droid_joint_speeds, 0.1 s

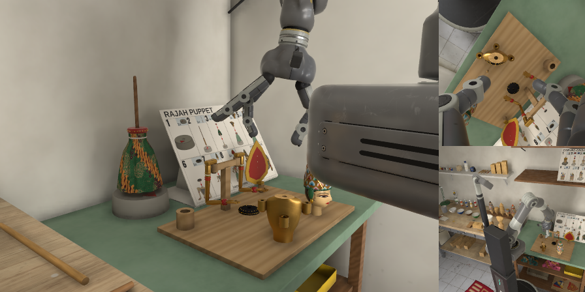R joints 60 24 46 126 -21 45 -73, 469 -90 245, 4 19 -98, 62 76 17, 69, tips 0 -47 176, 30 123 159, 0 45 178, -30 122 159. Torso joints 824. Base. Camera -54 386 347, 83 -53 -19, -54 -84 0

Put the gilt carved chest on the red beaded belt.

[0.35, 0.20, -0.03, 0.10, 0.47, -0.26, 0.56, 0.55, 0.000, 0.000, 0.000, 0.000, 0.000, 0.000, 0.000, 0.000, 0.000, 0.000, 0.000, 0.000, 0.001, 0.000, 0.000, 0.00]
